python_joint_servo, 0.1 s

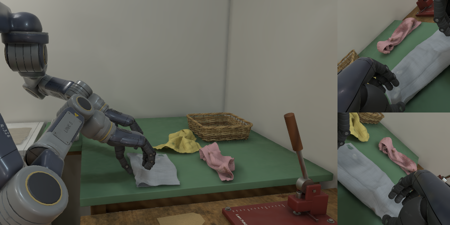R joints 22 45 -93 112 1 -77 63, 420 64 48, 23 13 -97, 89 38 26, 30, tips 15 24 125, 21 69 126, 4 69 126, -12 70 121, -27 72 110. L joints 101 63 -125 135 5 -52 58, 382 233 49, 25 -2 -97, -97 3 -25, 29, tips 15 -25 125, 21 -69 125, 4 -70 126, -13 -70 122, -27 -71 109. Torso joints 525. Base. Camera 471 -773 385, 4 98 -21, 100 -4 2
right.servo_j([0.385, 0.794, -1.624, 1.961, 0.025, -1.346, 1.103])
right.gripper.move(0.030)
right.move_thumb(0.015, 0.024, 0.125)
right.move_index(0.021, 0.069, 0.126)
right.move_middle(0.004, 0.069, 0.126)
right.move_ring(-0.012, 0.070, 0.121)
right.move_little(-0.027, 0.072, 0.110)
left.servo_j([1.759, 1.095, -2.190, 2.360, 0.088, -0.914, 1.015])
left.gripper.move(0.029)
left.move_thumb(0.015, -0.025, 0.125)
left.move_index(0.021, -0.069, 0.125)
left.move_middle(0.004, -0.070, 0.126)
left.move_ring(-0.013, -0.070, 0.122)
left.move_little(-0.027, -0.071, 0.109)
torso.move(0.525)
base.move(0.000, 0.000, 0.000)

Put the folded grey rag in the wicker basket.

right.servo_j([0.382, 0.795, -1.621, 1.963, 0.028, -1.351, 1.102])
right.move_index(0.021, 0.070, 0.126)
left.servo_j([1.796, 1.048, -2.177, 2.359, 0.120, -0.918, 0.934])
left.gripper.move(0.031)
left.move_thumb(0.015, -0.024, 0.125)
left.move_index(0.021, -0.070, 0.125)
left.move_ring(-0.012, -0.071, 0.122)
left.move_little(-0.027, -0.073, 0.109)
